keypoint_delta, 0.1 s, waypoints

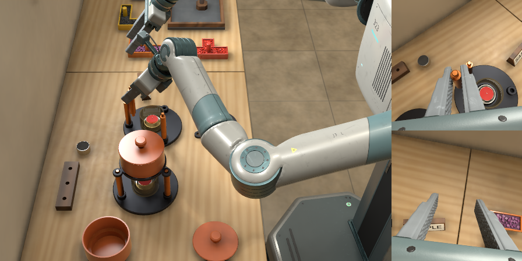R -195 981 1284, -58 82 -3, -5 0 100, 64. L -173 950 1008, -54 80 28, 48 1 88, 15. Base. Camera 1122, 1 73 68, 100 -1 0

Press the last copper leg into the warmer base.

R499500500502500500501500500 L556503570494499490508500516 B500500500
